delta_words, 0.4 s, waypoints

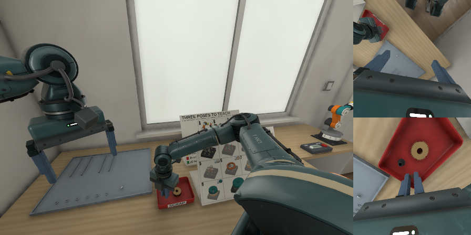R -50 528 378, 0 100 0, 89 0 -45, 11. L -210 216 234, 0 100 0, -74 0 -68, 110. Base. Camera 572, 0 40 91, 100 0 0

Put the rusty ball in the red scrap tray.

R down 23 tipaway 0 close 2 L right 0 B500500500
